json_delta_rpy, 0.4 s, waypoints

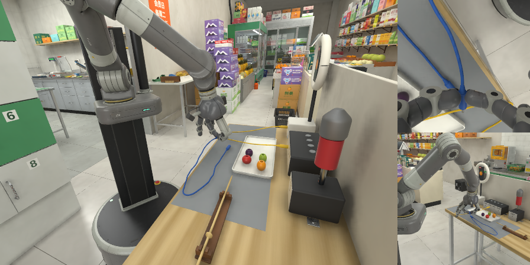R 467 279 853, -3 24 -97, -100 2 4, 4, tips 0 -16 157, 30 98 175, 0 11 160, -30 96 176. Camera 1009 -115 1159, -80 45 -39, 51 86 -6

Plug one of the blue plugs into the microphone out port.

{"arm": {"position": {"x": 43.5, "y": 4.6, "z": 113.8}, "rotation": {"roll": -3.6, "pitch": 1.4, "yaw": -13.2}, "grip": 0.00, "thumb": {"thumb_x": 0.0, "thumb_y": 13.9, "thumb_z": -8.9}, "index": {"index_x": 0.0, "index_y": -4.2, "index_z": 1.7}, "middle": {"middle_x": 0.0, "middle_y": -25.1, "middle_z": -18.0}, "ring": {"ring_x": 0.0, "ring_y": -2.4, "ring_z": 0.5}}}
